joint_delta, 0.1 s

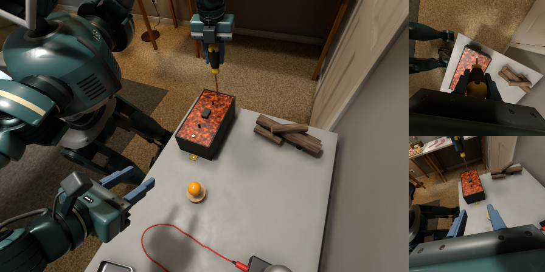R joints 70 93 -56 112 -38 71 -57, 380 -298 261, 22 79 -57, 96 -28 -1, 46. L joints 135 24 -123 92 -49 80 142, 454 112 251, -1 0 -100, 100 0 -1, 33. Torso joints 305. Base. Camera 587 -409 628, -22 52 -82, 97 23 -11

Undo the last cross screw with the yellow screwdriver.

R500500500500500500500500 L486508528496483521323467 B500500500
